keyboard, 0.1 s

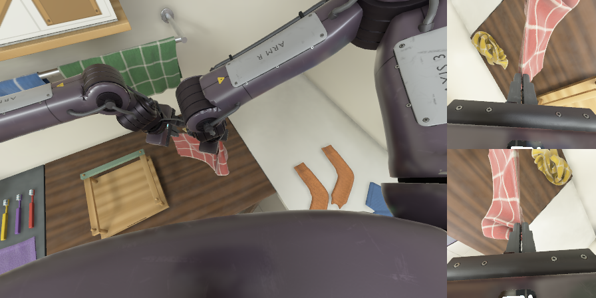R -31 500 324, 1 91 41, 17 -41 90, 2. L -160 501 348, 16 91 37, -17 40 -90, 2. Base. Head -8 60. Camera 1557, 0 87 50, 100 0 0

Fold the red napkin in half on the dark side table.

R> d8 f5 w6 k1 q2 L> d8 f5 w1 k1 q2
